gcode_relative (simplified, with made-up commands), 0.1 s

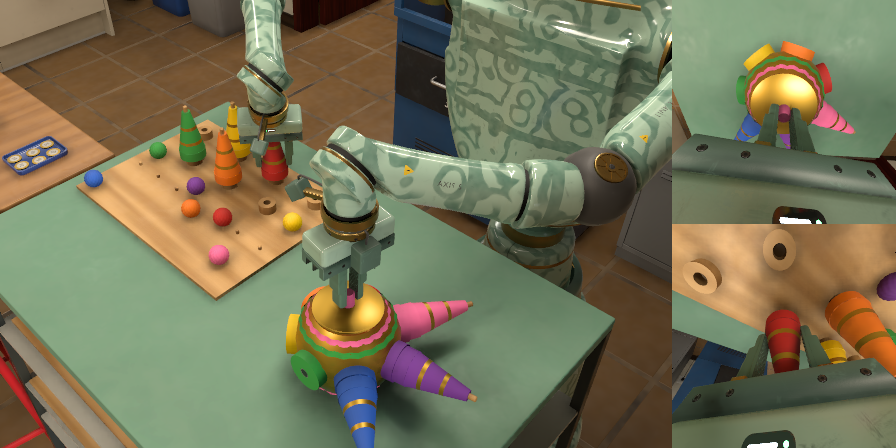R 349 -375 922, -18 -20 -96, 75 -66 0, 45. L 573 23 1015, 1 -2 -100, -98 18 -1, 16. Base. Camera 1050 468 1700, -54 -53 -65, -69 72 -2

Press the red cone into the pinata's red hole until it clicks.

T1 G91 G1 X0.2 Y0.5 Z11.8 A0.0 B0.0 C0.0 S42.7
T2 G91 G1 X0.0 Y0.0 Z0.0 A0.0 B0.0 C0.0 S0.0
